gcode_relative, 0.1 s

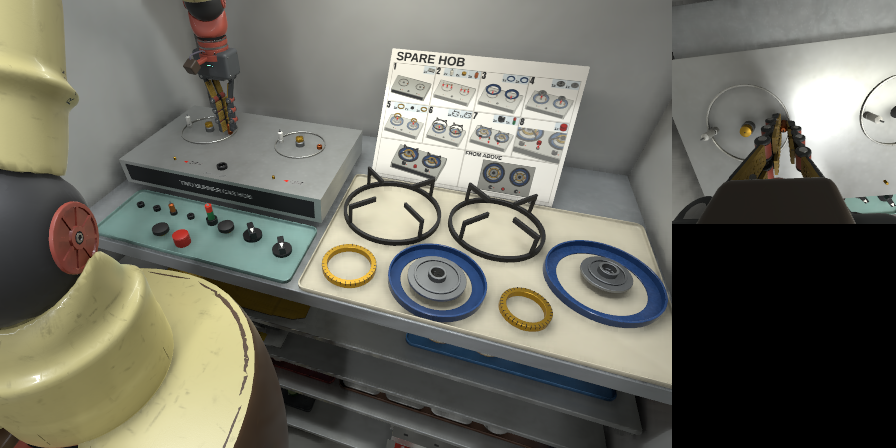R 725 178 917, -1 0 -100, -17 -98 0, 9. Base. Camera -120 -295 1381, 73 17 -66, 22 -98 -1

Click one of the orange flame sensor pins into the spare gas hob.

G91 G1 X0.3 Y0.1 Z0.8 A0.0 B0.0 C0.0 S0.0
